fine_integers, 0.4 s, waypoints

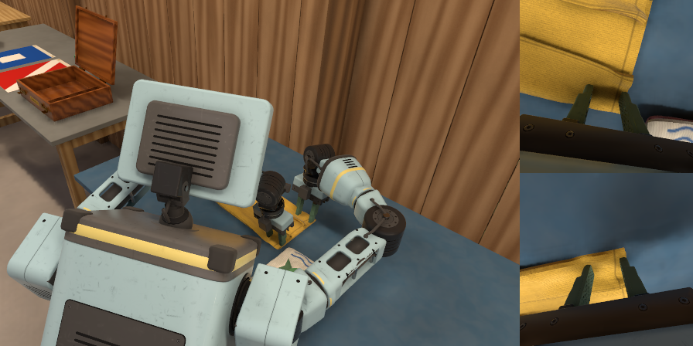R 579 -217 18, -15 7 -99, -44 -90 0, 40. L 452 -156 18, 18 -9 -98, -44 -90 0, 40. Base. Camera -401 -343 872, 78 22 -58, 30 -95 3
57877,-21721,1773,-30175,6977,2517,4003,45156,-15614,1822,29978,-6952,3053,4002,0,0,0

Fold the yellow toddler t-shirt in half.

57864,-21717,1383,-30173,6973,2509,3829,45234,-15640,1522,29977,-6951,3061,3800,10,19,1
